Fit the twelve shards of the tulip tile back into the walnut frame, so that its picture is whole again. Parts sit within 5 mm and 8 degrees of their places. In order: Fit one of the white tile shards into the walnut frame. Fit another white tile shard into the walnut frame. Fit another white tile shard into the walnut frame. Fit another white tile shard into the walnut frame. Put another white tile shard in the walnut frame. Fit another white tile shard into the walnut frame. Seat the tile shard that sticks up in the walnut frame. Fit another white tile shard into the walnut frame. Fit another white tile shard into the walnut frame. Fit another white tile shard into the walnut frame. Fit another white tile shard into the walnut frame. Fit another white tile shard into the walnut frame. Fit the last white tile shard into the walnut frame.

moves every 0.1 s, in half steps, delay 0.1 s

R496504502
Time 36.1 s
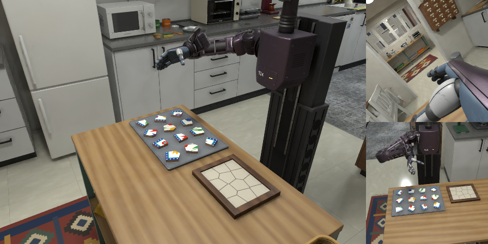C530 R485581506482527405402506520081t513490603i518589604m503590605r489590602l476588586e509598606

R496504502m500499500
Ri498500500m500484499r500491501l500498501
Ri496500500m500463488r500464495l502480506
Ri496500500m501453468r502446473l505455497
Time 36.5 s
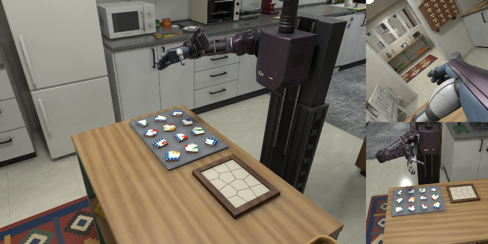C530 R485581506482527405402505520074t513490603i515589604m503563600r489566601l477576590e509598607

Ri497500500m502464463r502456456l506448473
Rm501484473l504466460
Rm501496488
Rm500498494l500500488
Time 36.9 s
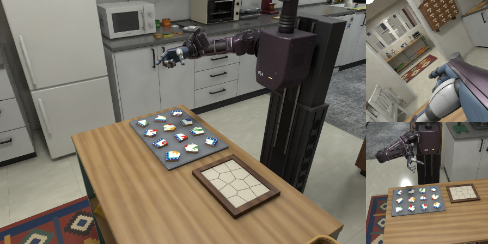C530 R485581506482527405402505520061t513489603i513589604m505537567r491533560l482532555e509598607

Rm500499496r500500498l501500497
R494500501m500500497r500500498l501500498
R494488501e488486475
R496472502r500500498l500500499e488468475
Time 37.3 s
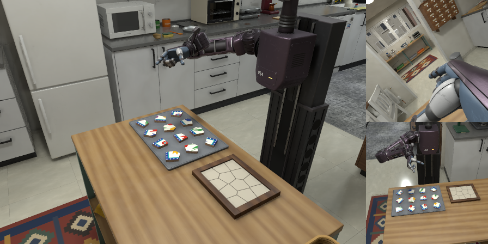C530 R485580506482527405402505520061t513489603i513589604m505537563r491533558l483532551e509597606

R496458502l500500499e488456475
R496454502e487454472
R496456502l500501499e489456473
R496456502r500501499e489454473
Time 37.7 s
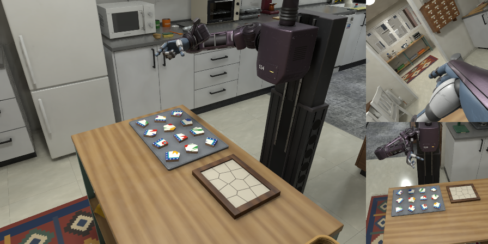C530 R485570506482527405402505520061t513489603i513589604m505537562r491533556l482533550e508588606

R496456502e488452475
R494458501e488454475
R494460501e489456473
R493458503e489454473
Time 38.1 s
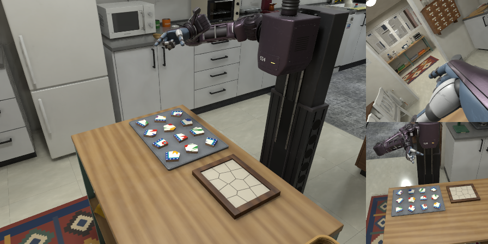C530 R485561506482527405402505520061t513489603i513589604m505537562r491534556l482533550e508579606

R495462504e490456476
R495472504e491462477
R496486502e491476477
hold
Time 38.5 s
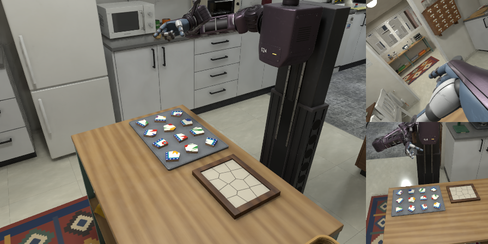C530 R485554506482527405402505520061t513489603i513589604m505537562r491534556l482533550e509571607

hold
hold
hold
hold
B500500502
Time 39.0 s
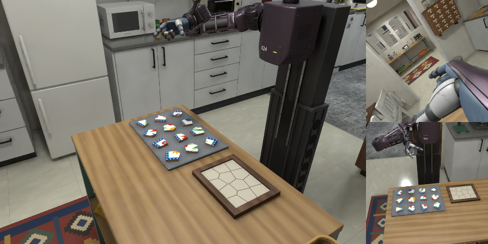C530 R485554506482527405402505520061t513489603i513589604m505537562r491534556l482533550e509571607

B501503510
B502509524
B504515539
B505520552
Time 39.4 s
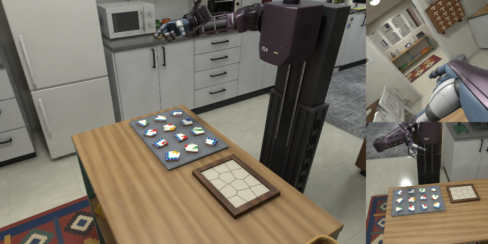C530 R488554495488527404401505514061t513489603i513589604m505537562r491534556l482533550e506571597

B505524563
B505526569
B505527573
B506527574
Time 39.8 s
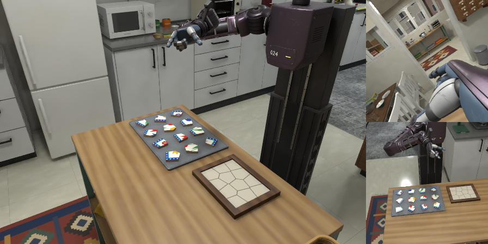C530 R504554461508527404400505494061t513489603i513589604m505537562r491534556l482533550e501571566

B506526570
B505523564
B504519554
B503515542
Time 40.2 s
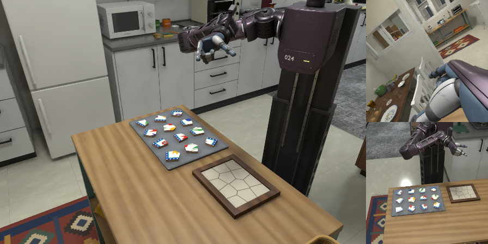C530 R527554430527527408404505473061t513489603i513589604m505537562r491534556l482533550e502571535

B503510528
B501505514
hold
hold
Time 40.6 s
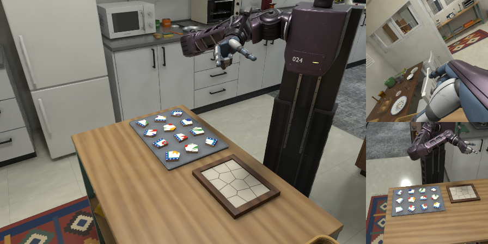C530 R532555425531527409405505470061t513489603i513589604m505537562r491534556l482533550e504571527

hold
hold
hold
hold
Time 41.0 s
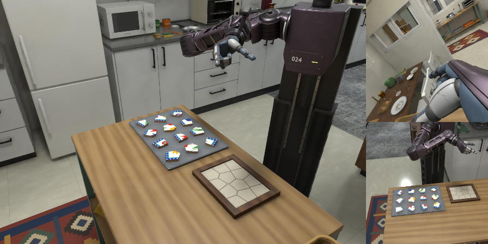C530 R532554426531527409405505470061t513489603i513589604m505537562r491534556l482533550e504571526

hold
hold
R497502504 E495500
E474502
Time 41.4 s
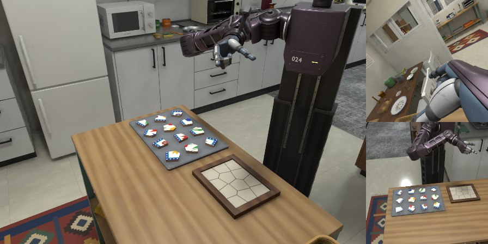C530 R532554426531527409405505470061t513489603i513589604m505537562r491534556l482533550e504571526

R497502504 E442504
E409506
E387507
E381508
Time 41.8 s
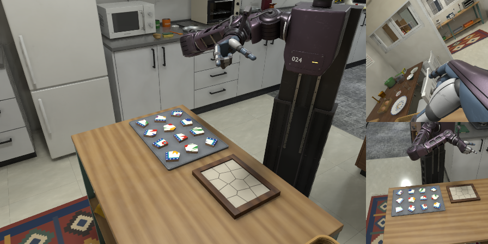C530 R532554426531527409405505470061t513489603i513589604m505537562r491534556l482533550e504571526

E394507
E424505
hold
hold
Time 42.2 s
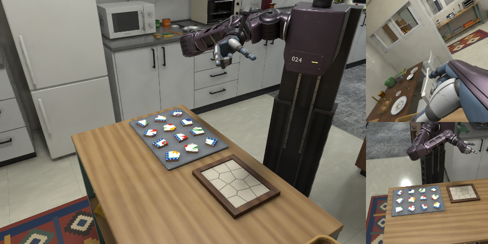C530 R532554426531527409405505470061t513489603i513589604m505537562r491534556l482533550e504571526

hold
hold
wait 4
R497504501500498500500
R497508501501498503500e508518460
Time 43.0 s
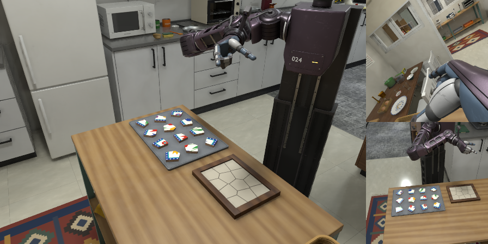C530 R532554426531527409405505469061t513489603i513589604m505537562r491534556l482533550e504571526

R498514499501496503500e513534458
R498520499501494503500e517546457
R496526498503494503500e521556459
R490530503502494505500e528566462
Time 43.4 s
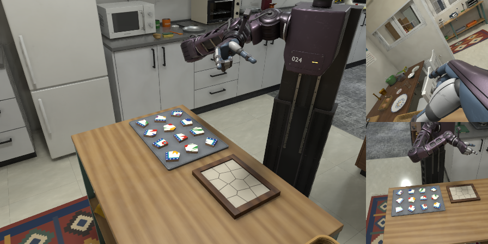C530 R533557425533529410406503466061t513489603i513589604m505537562r491534556l482533550e506578525

R483538504504496506500e535576467
R473548508504498506500e545586475
R463558517507500505500e554592483
R453570526507504505500e565596494
